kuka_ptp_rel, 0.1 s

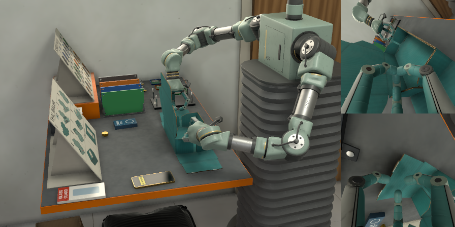R joints 61 59 -76 107 -117 81 115, 445 -259 30, 3 34 -94, 7 94 34, 33, tips 0 -27 134, 20 11 133, -20 12 133. L joints 32 35 -36 89 -92 79 145, 478 69 85, -2 -95 -32, -86 19 -48, 0, tips 0 3 132, 6 -5 133, -4 -6 133. Torso joints 419. Base. Camera 993 1625 887, -24 -88 -40, -96 28 -3

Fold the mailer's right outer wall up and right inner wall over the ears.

R: PTP_REL {A1 -0.09, A2 -0.03, A3 0.78, A4 0.34, A5 1.22, A6 -0.37, A7 -0.13}
R: GRIP(29.3)
R: SET_thumb({thumb_x 0.0, thumb_y 1.6, thumb_z -0.9})
L: PTP_REL {A1 0.01, A2 0.01, A3 0.01, A4 -0.07, A5 0.03, A6 0.04, A7 -0.08}
L: GRIP(10.0)
